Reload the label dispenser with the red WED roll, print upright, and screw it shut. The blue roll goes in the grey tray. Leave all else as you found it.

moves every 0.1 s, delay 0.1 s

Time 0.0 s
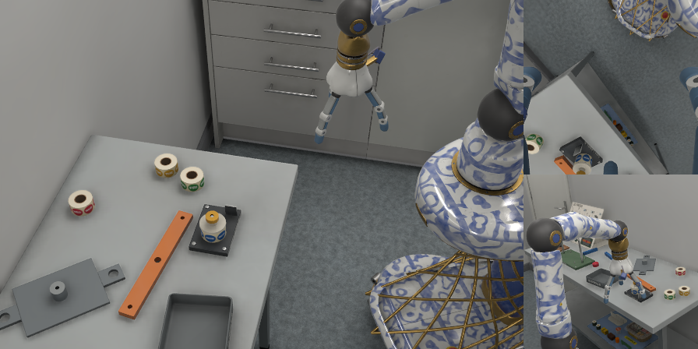C546 R541739519500600500524500403142t500418647i571541647m429541647e619654521

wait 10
B502502497
B509507488
B518514476
B527521464
B534527454
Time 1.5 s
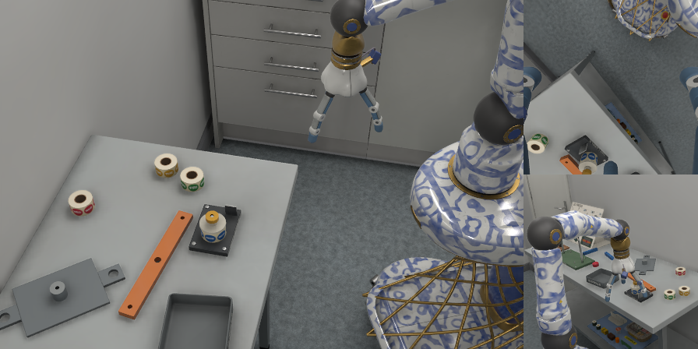C546 R537739519500600500519500402142t500418647i571541647m429541647e616654518

B540532446
B544534441
B548536438
B548536437
B546535439
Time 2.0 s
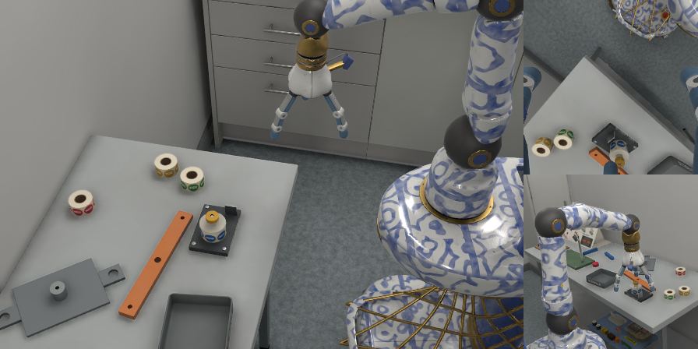C546 R517739519500600500496500400142t500418647i571541647m429541647e592654499

B542532444
B537528451
B531524459
B522518470
B513511482
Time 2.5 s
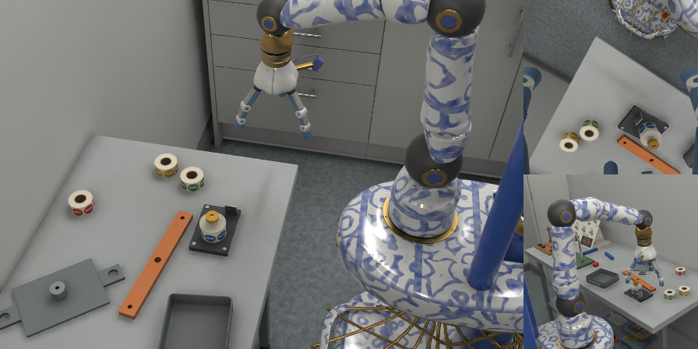C546 R504739522500600500480500402142t500418647i571541647m429541647e576654490

hold
hold
hold
hold
hold
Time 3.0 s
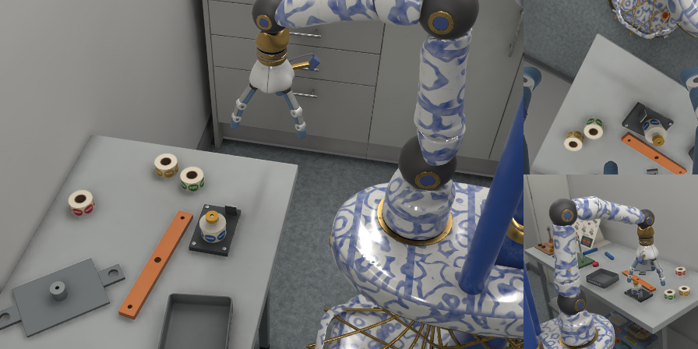C546 R502739523500600500478500402142t500418647i571541647m429541647e573654489

hold
R498501497500511500500t500501500i499500500m501500500
R495502494500523500500t500507500i494497500m506497500
R491503489500537500500t500512500i490494500m510494500
R487505484500547500500t500511500i491494500m509494500
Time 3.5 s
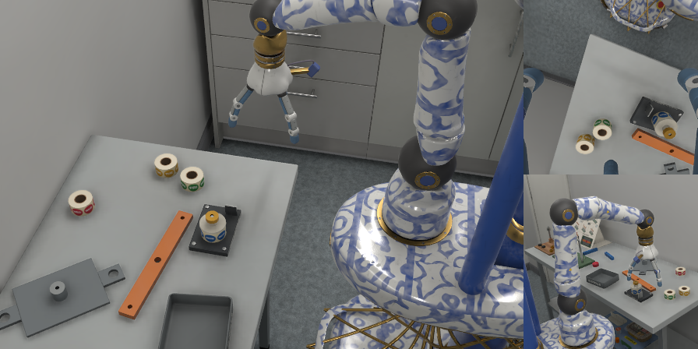C546 R501740521500600500456500410139t500423647i567539647m433539647e572654489

R484507479500552500500t500509499i491495499m509495499
R481508475500553500500t500506500i491495500m509495500
R479509472500553501500t500505500i490495500m510495500
R477510470500552501500t500505500i490494500m510494500
R476511469499553501500t500507500i490494500m510494500
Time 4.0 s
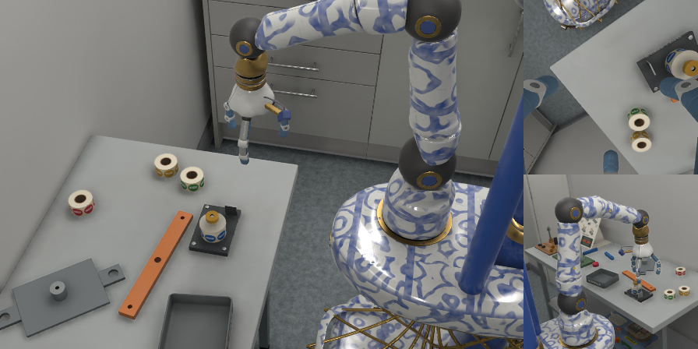C546 R491744509500600501401500484107t500436647i552530647m448530647e566654488

R476511468499553501500t500508500i490494500m510494500
R476512468499553501500t500508500i490494499m510494499
R477512469499553500500t500508500i490494495m510494495
R478512472500553500500t500508500i490494491m510494491
R480512474500553501500t500509500i489494487m511494487
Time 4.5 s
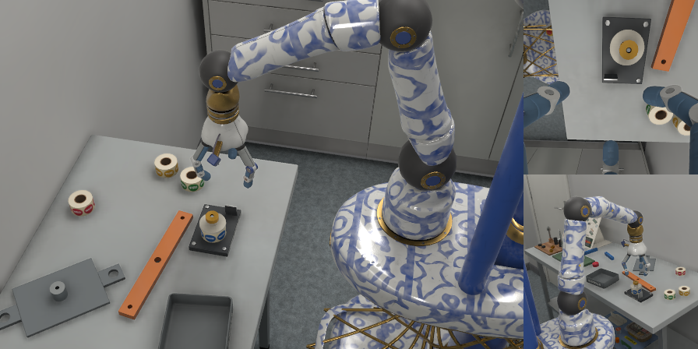C546 R477751491501600500439500579072t500449647i535520642m465520642e552658484

R483511478500553501500t500510496i490494490m510494490
R486510482499553501500t500512492i495497495m505497495
R490509487499553501500t500512488i497498498m503498498
R494508491500553500500t500512490i497498500m503498500
R497507496500553500500t500510494i499500500m501500500
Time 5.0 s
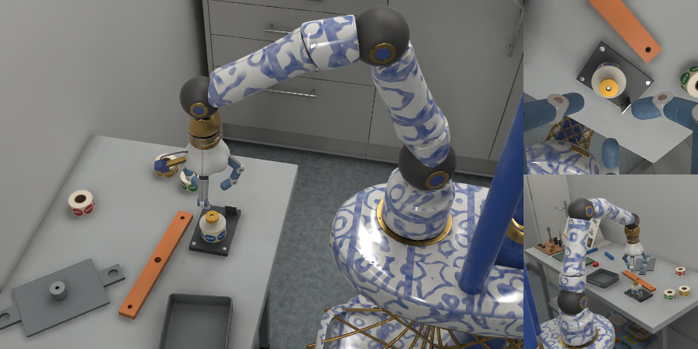C546 R470756482500600500522500598047t500465637i526515633m474515633e545660480

R499506499500553500500t500506501i492495496m508495496
R500504500500553501500t500495504i499499500m501500500
R501503500500551500500t500498498
R501501500500542500500t500500497
R500500501500530500500t500504497
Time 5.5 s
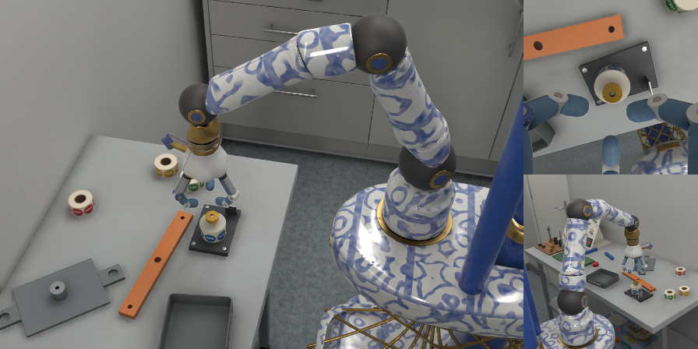C546 R470758482500600500592500539039t500469635i522513632m477513632e543661476

R500500501500516500500t500503499
R500500500t500504499i498499499m502499499
R500500500500501500500t500501500i500501500m500499500
Rm499500500
Ri501501500m499500500
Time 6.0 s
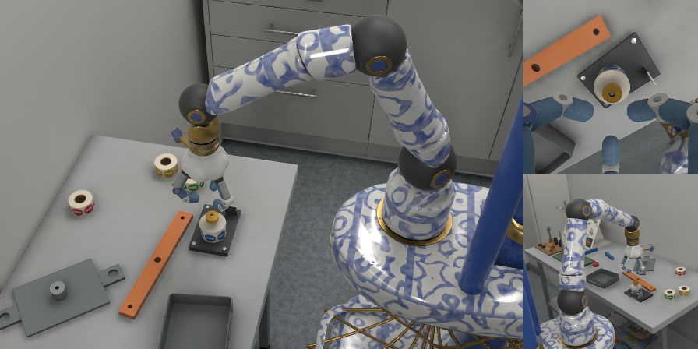C546 R469759482500600500598500518036t500473633i522513632m477513632e543661475

R500501500
R501509500500501500500
R501519501
R501528501500502500500
R501532501500503500500e486508491
R500528500e488508492
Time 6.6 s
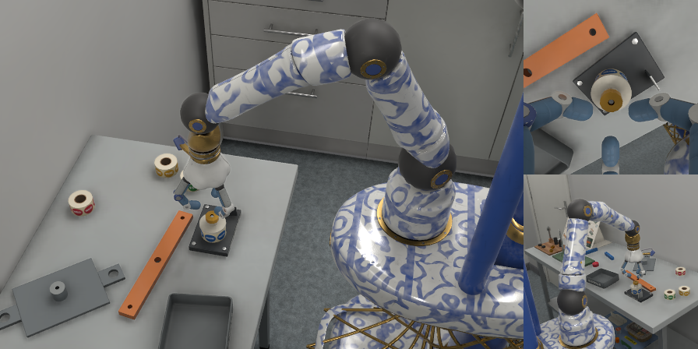C546 R470766482500600500599500517038t500473633i523514632m477513632e540663474

R500520500
R500510501
hold
R501500500
hold
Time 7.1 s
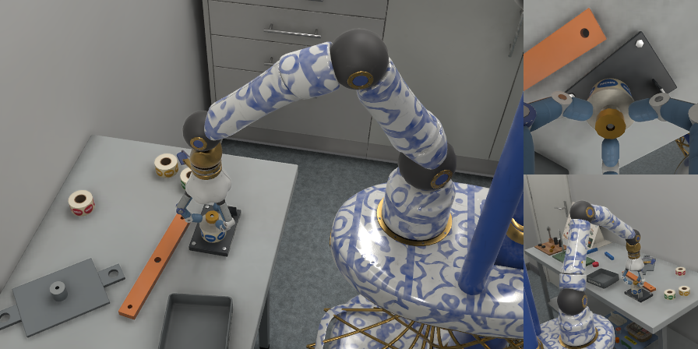C546 R470775482500600500599500515038t500473633i523514632m477513632e536666472

R500500500t500504499i498498500m502499500
Rt500506499i496497500m504498500
Rt500505500m504498500
Rt500504500i496498500m504498500
Ri496498500m504498500
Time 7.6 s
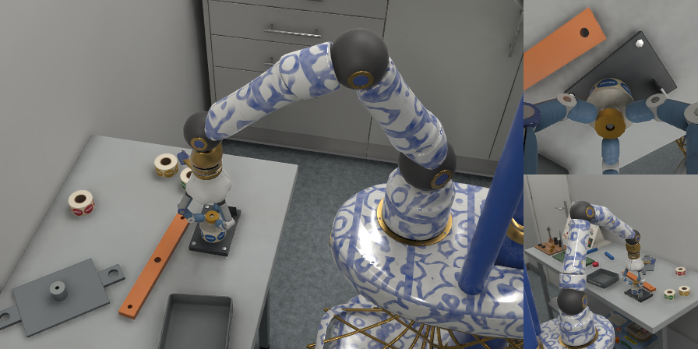C546 R470775482500600500599500515030t500478632i520512632m480512632e536666472

Rt500503500i496498500m504498500
Rt500498500i496498500m499500500
Rt500501499i497498498m503498498
Rt500506496i492495494m509495494
Rt500509495i489494492m513493492
R500500500500498500500t500507496
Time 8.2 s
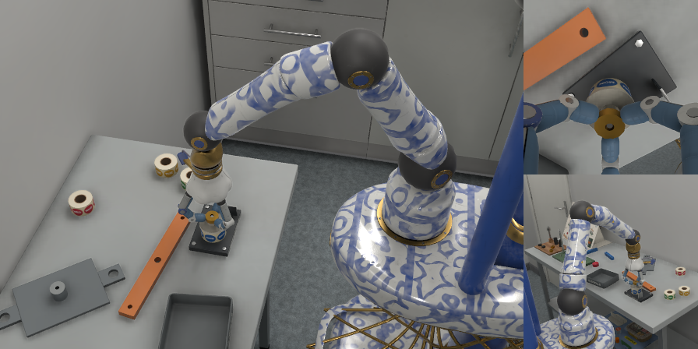C546 R470775482500600500599500515024t500479632i516509632m482510632e536666472

R500500500500492500500
R500500500500483500500
R500500500500466500500
R500500500500452500500
R501500500500445500500t500507496i489494493
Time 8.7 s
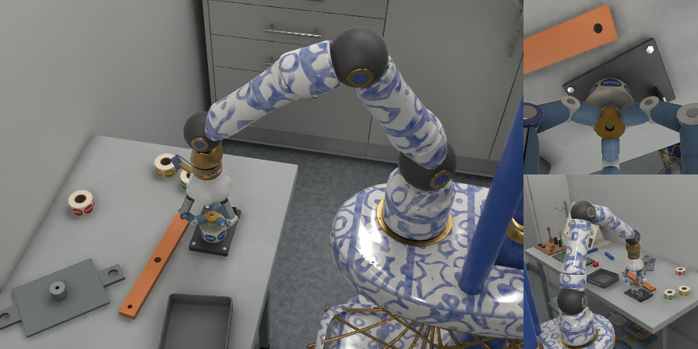C546 R470775482500600500591500541022t500480632i516509632m483510632e536665474

R501500500500443500500t500508495i488493492m513493492
R501500500500443500500t500509495i486492491m514492491
R501499500500444500500t500510494i485492490m515492490
R501499501500443500500
R501499501500443500500m514492490
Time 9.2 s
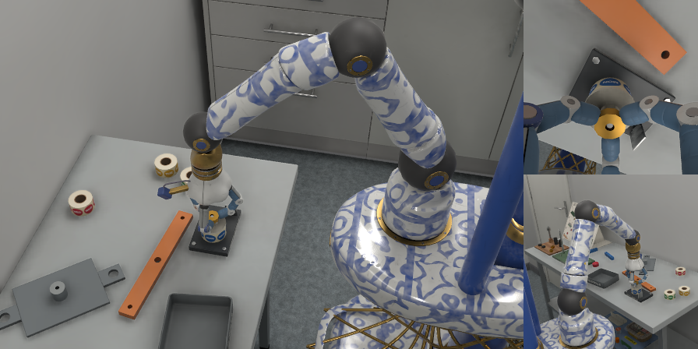C546 R470775482500600500501500600022t500480631i516509632m484510632e536665480

R501499501500444500500
R501499501500444500500
R501499501500443500500
R501499501500443500500
R501499501499444500500
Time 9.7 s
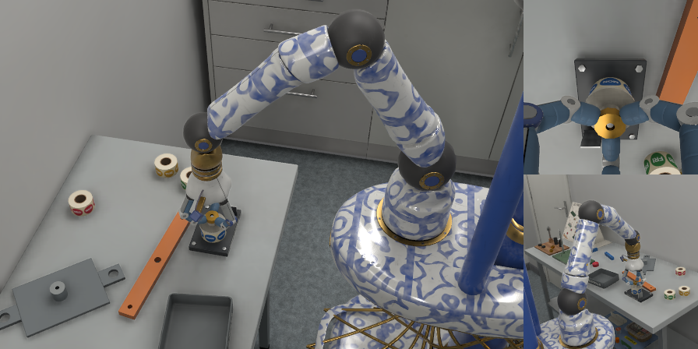C546 R470775482500600501419500559022t500481631i516508632m484510631e536665485

R501499501500444500500
R501499501500443500500
R500499502500443500500
R500499502500444500500
R500499502500444500500
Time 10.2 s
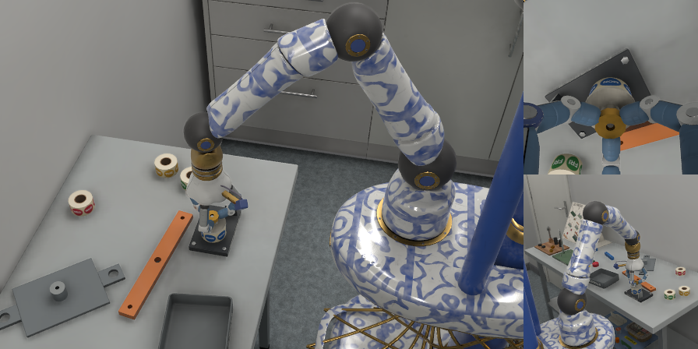C546 R470775482500600500408500460022t500481631i516509632m484510631e536665490

R500499502500443500500
R500499502500443500500
R500499502500443500500
R500499502500444500500e498503517
R500499502500444500500
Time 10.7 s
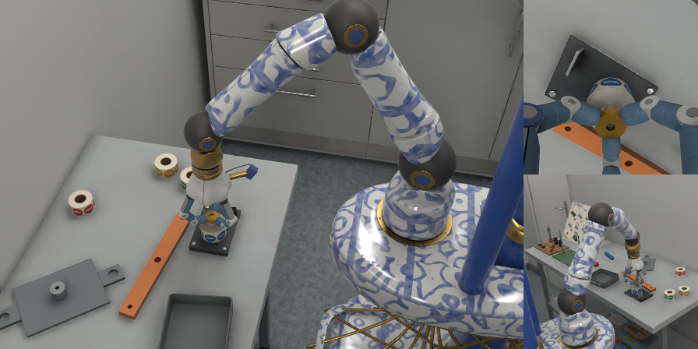C546 R470775482500600500499500400022t500481631i516509632m484510632e535666499

R500499502500443500500
R500499502500443500500
R499499502500444500500
R499498501500444501500
R499498501500443501500
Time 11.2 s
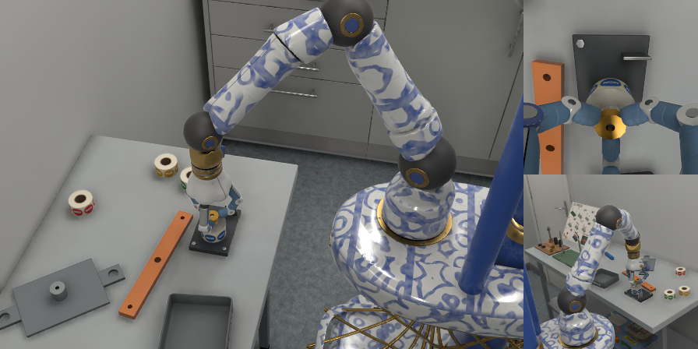C546 R470775482501600500586500449022t500481631i516509632m483510632e534669507

R499499502500443500500
R499499502500448500500
R500498501500467500500
hold
R500499501500498500500
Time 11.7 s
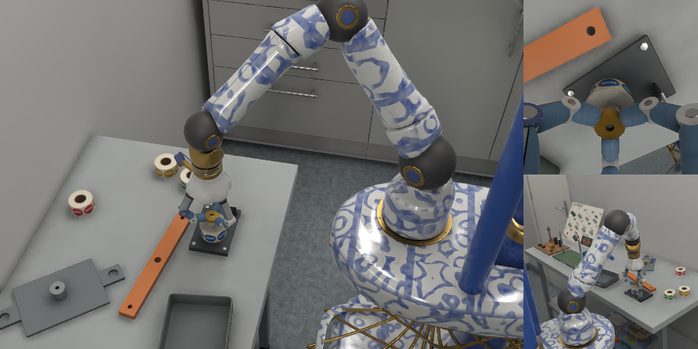C546 R470775482500600500596500527022t500481632i515509632m483510632e533672513

hold
Rt500507496i489494493m512493493
R500499501500502500500t500502499i496498498m504498498
R500499501500504500500t500499500i501500500m500500501
R500499501500513500500t500499500i501501500m499501500
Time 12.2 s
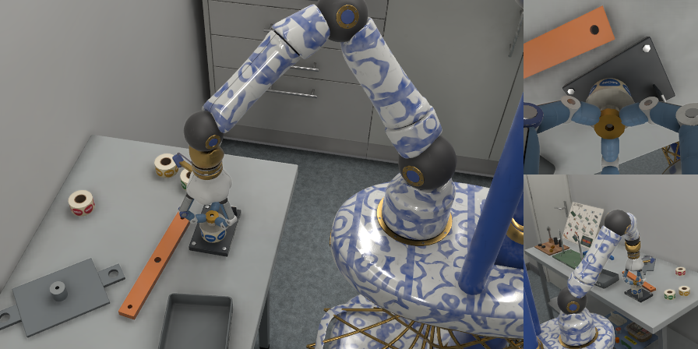C546 R470775482500600500596500528023t500480632i515509632m482510632e533672513

R500499501500525500500t500498499i501501499m499501499
R500500500500539500500t500498499i502501499m499501499
R500500500500551500500t500497499i503502499m498501499
R500500499500556500500t500498500i503502500m497500499
R499500499500557500500
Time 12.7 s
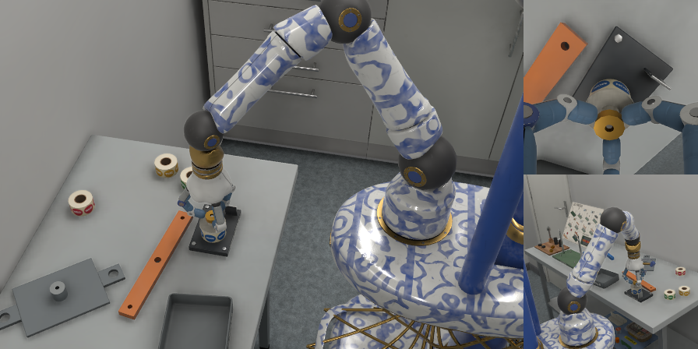C546 R470775482500600500593500464030t500476631i519511631m479513632e534669506

R500499500500556500500i502501501m499500500
R500499500500556500500t500499501m500500501
R500500500500557500500
R500500500500557500500
R501500500500556500500i501500500
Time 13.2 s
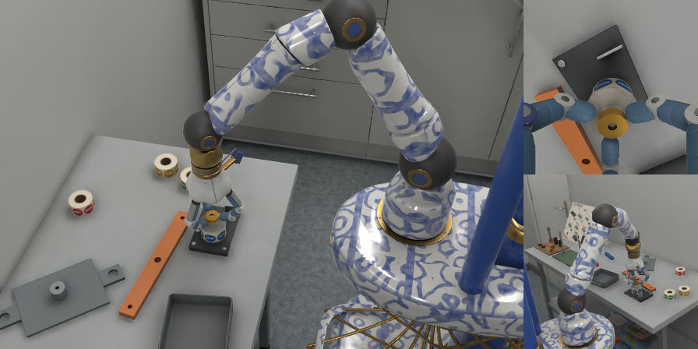C546 R470775482500600500525500403033t500475632i521512632m478512632e535666500

R501500500500557500500
R500500500500557500500
R499500500500556500500
R500499500500556500500
R500500500500556500500
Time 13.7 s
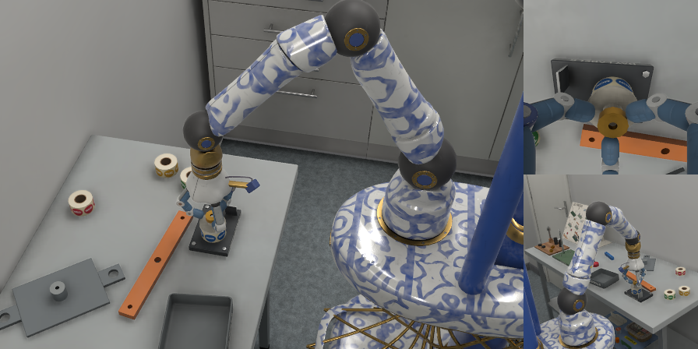C546 R470775482500600500429500430034t500475632i521512632m478512633e535665493

R501500500500557500500
R500500500500557500500
R500500500500557500500
R500500500500556500500
R501500500500556500500
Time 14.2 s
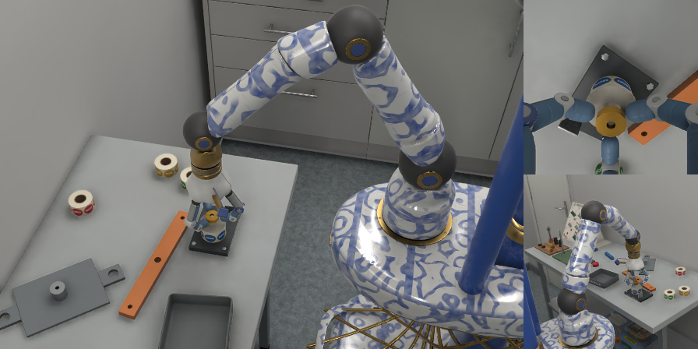C546 R470775482500600500404500527034t500475632i521512632m478512633e536665487

R501500500500557500500
R500499500500557500500
R500499500500556500500
R500500500500556500500
R500500500501557500500
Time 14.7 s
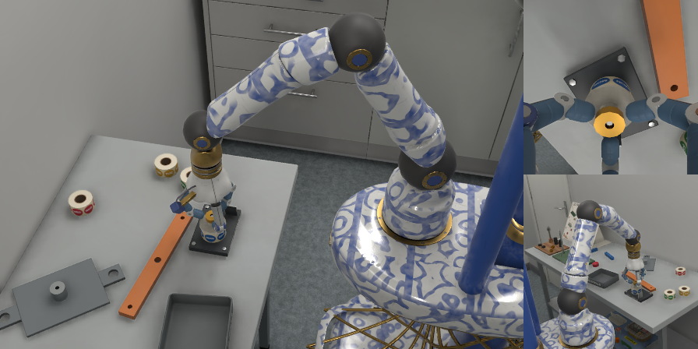C546 R470775482500600500475500597034t500475632i521512632m478512633e536664481

R500500500501557500500
R500500500500556500500
R500500500500556500500
R500500500500556500500
R500500500500557500500
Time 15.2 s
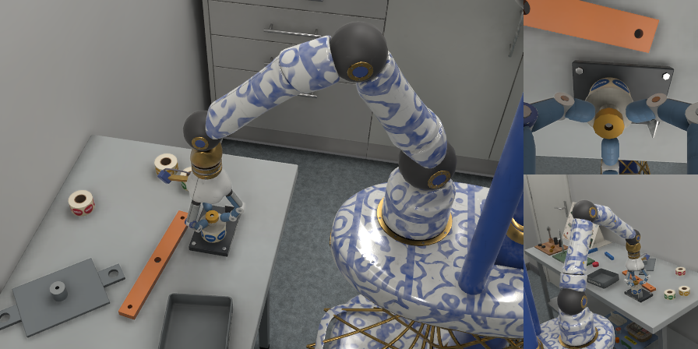C546 R470775482500600500578500563034t500475632i521512632m478512633e536665474

R500500501500553500500
R500500500500533500500
R500500500501512500500
hold
hold
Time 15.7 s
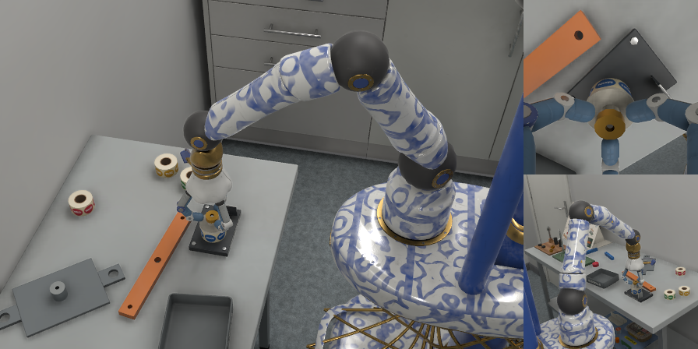C546 R470775482500600500600500506034t500475632i521512632m478512633e536666471

R501500499500498500500t500503500i498499500m503499500
R501500499500496500500t500505500i496498500m505498500
R500500500500487500500
R500500500500475500500t500504500i496498500m504498500
R500499500500461500500t500498500i496498500m500499500
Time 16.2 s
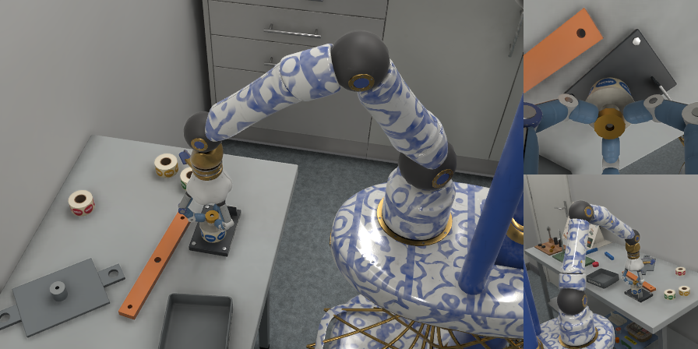C546 R470775482500600501599500515027t500479633i519511632m481511633e536666471

R501499500500450500500i498499501
R500500500500444500500t500501498i497499498m504498497
R500500500500444500500t500505497i494496495m508497495
R500500500500444500500t500508497i492495494m510495494
R500499500499443500500t500506497
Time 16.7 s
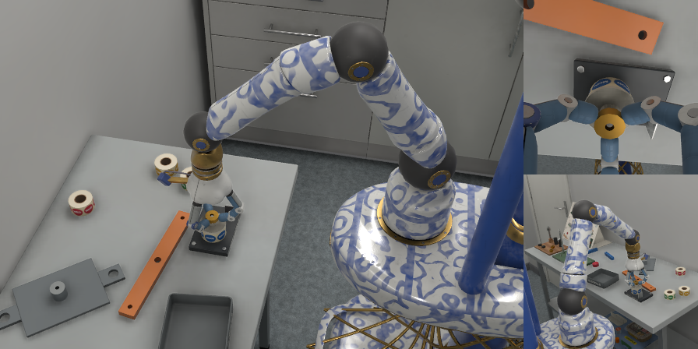C546 R470775482500600501551499586025t500478632i517510632m482509632e536665476

R500499500499443500500e500499515
R500499500500444500500i492495495
R500499500500443500500
R501499500500443500500
R501499500500444500500
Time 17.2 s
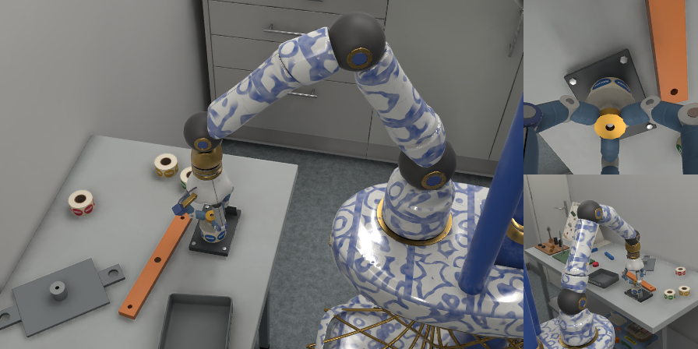C546 R470775482500600500450500587023t500480631i517510632m483509632e536665483

R501499500500444500500
R501499500500443500500
R501499500500443500500
R501499500500443500500
R501499501500444500500
